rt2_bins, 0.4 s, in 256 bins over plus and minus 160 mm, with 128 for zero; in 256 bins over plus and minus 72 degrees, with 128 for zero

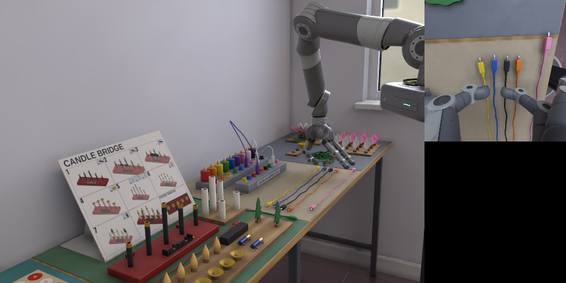R 185 -509 37, -4 4 -100, -70 71 6, 19, tips 0 -22 158, 30 125 157, 0 20 160, -30 125 157. Base. Camera 798 1182 570, -9 -97 -23, -99 10 -4

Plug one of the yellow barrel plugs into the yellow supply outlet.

0 128 128 121 128 128 128 222 128 128 128 128 128 128 128 128 128 128 128 128 128 128 128
